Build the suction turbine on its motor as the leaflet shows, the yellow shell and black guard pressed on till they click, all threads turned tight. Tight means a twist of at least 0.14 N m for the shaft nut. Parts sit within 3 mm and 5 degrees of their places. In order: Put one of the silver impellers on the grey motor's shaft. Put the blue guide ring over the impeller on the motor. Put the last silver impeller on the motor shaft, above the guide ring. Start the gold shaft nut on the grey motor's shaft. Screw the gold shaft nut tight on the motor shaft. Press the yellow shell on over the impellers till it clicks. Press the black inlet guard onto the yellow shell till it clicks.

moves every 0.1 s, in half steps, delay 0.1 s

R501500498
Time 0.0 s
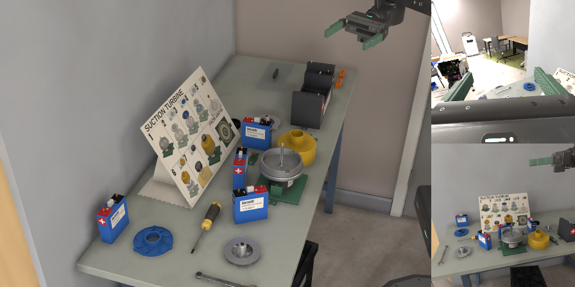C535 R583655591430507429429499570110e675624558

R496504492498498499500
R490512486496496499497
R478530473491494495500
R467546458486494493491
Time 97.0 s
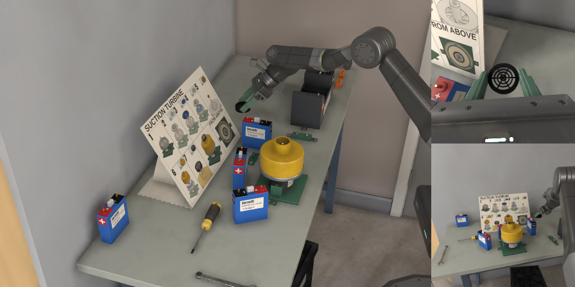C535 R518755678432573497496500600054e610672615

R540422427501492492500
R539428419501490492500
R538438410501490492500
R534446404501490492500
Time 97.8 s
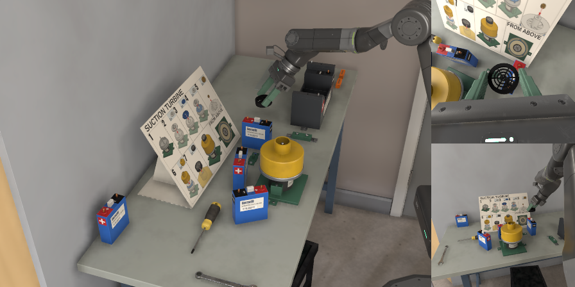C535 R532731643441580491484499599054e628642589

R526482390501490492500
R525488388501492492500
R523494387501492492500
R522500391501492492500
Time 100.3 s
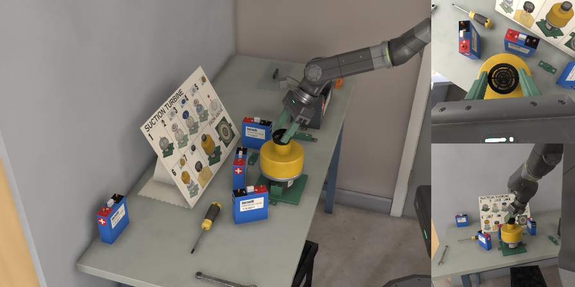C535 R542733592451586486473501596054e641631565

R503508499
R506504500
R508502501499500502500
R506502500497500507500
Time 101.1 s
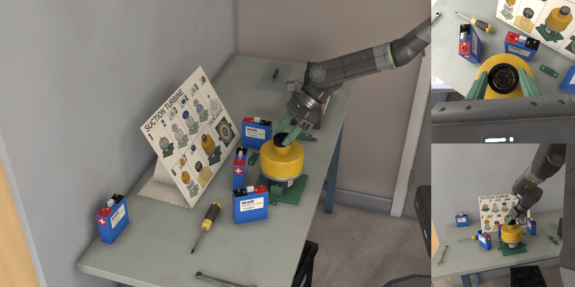C535 R543736593440578483473500596054e642631567

R504504500496500518500
R504506500497500507500
R503506499
R503508499
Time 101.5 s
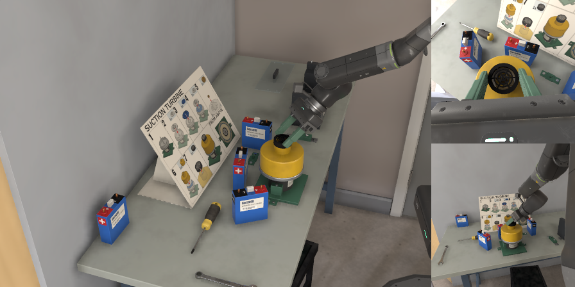C535 R544737593432571481473500596054e643631569

R503506499
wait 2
R503508499
R503510499
R503514499
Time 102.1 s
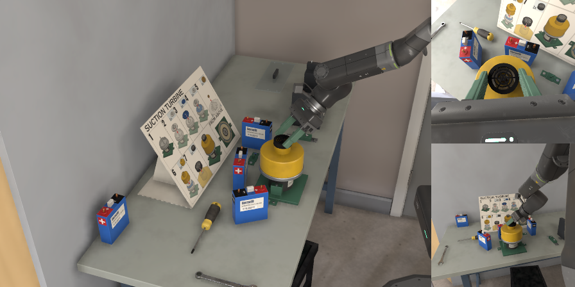C535 R544737593432571481473500596054e642631569

R503518499
R503520499
hold
R504520500
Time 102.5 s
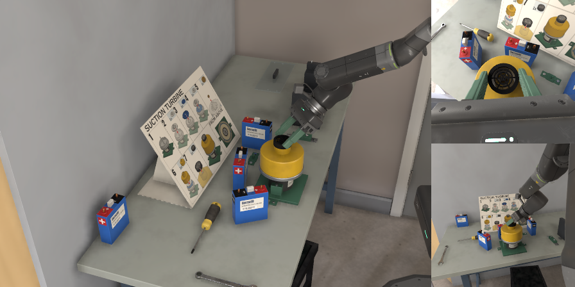C535 R544737593431570481473500596054e642631569

R504518500
R504512500
R504506500
R504502500
R504498500
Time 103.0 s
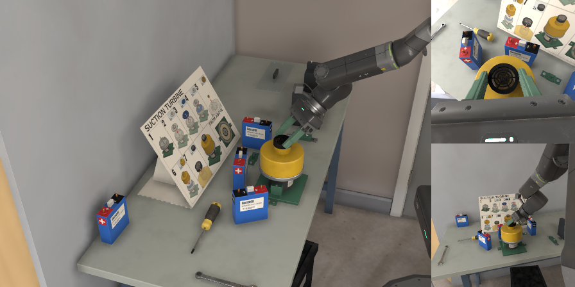C535 R544737593432570481473500596054e642631569

R504496500
hold
hold
R504498500
R504498500500500500525
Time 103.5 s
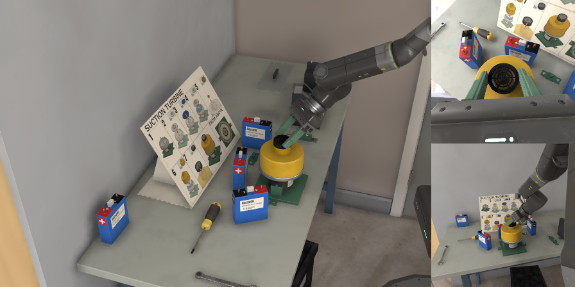C535 R544737593433571481473500596054e643631569

hold
hold
hold
hold
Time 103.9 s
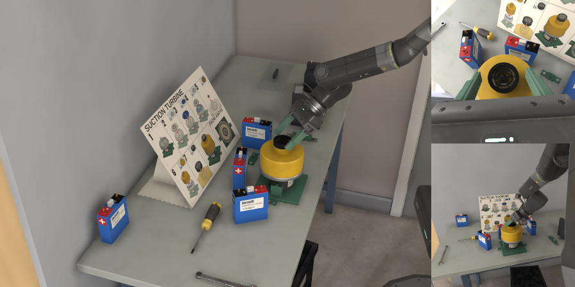C535 R544737593433571481473500596079e643631569

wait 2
R503490499
R506478500500500500506
R516458504
R528444506500500500517
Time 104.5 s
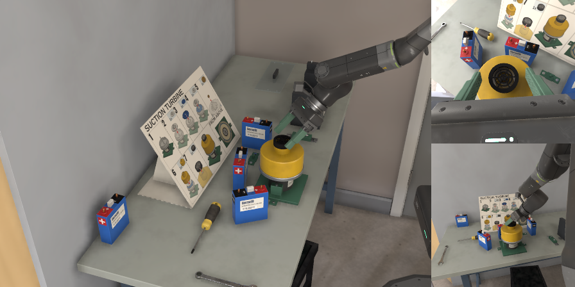C535 R544735593433571481473501596079e644630568

R545438511
R556442515500500500503
R556452515
R549466512
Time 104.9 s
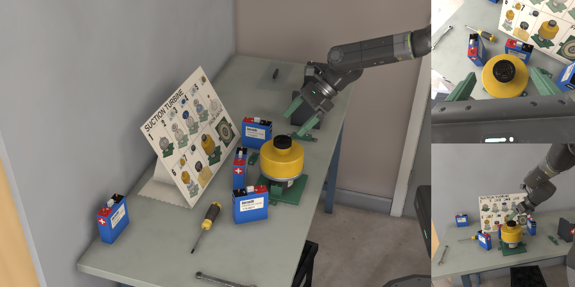C535 R553723595433571481473501596099e657627564

R533478508
R519488505
R508496501
R502498501
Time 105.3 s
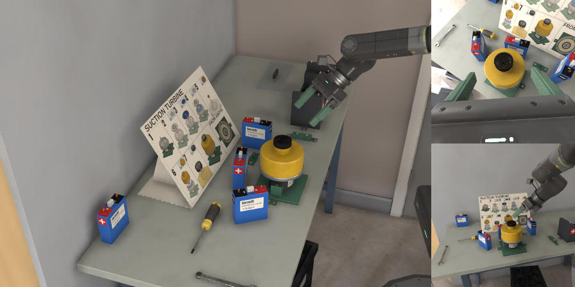C535 R560718597433571481473501596099e664625562

hold
hold
hold
hold
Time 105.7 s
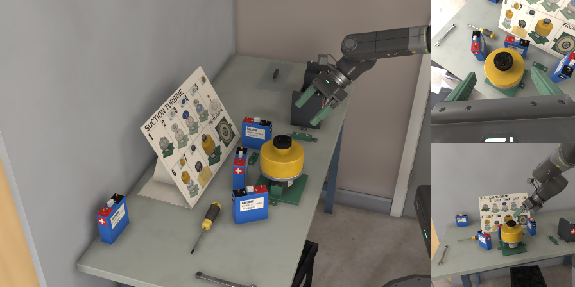C535 R561717598433571481473501596099e664625562

hold
hold
hold
hold
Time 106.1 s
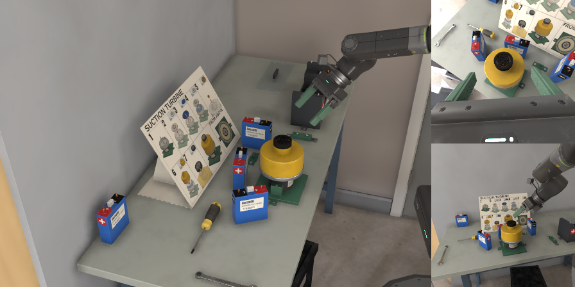C535 R561717598433571481473501596099e664625562

done
